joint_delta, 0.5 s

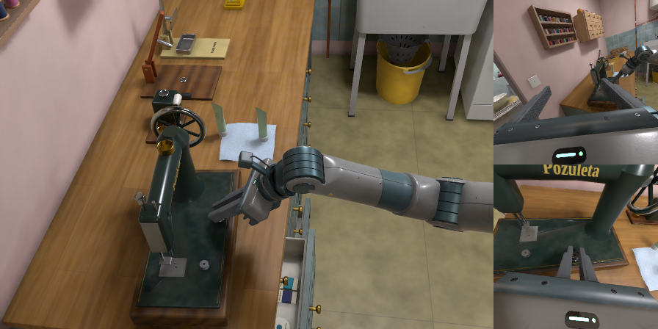R joints 30 32 -18 105 -154 78 22, 752 -344 76, 73 2 -69, 2 -100 -1, 15. L joints 29 2 14 127 59 -86 147, 642 134 314, 68 -73 -7, -73 -66 -16, 128. Torso joints 570. Camera 415 252 934, 27 -63 -73, -95 -31 -8

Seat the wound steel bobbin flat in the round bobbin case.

R502502501504503506501515
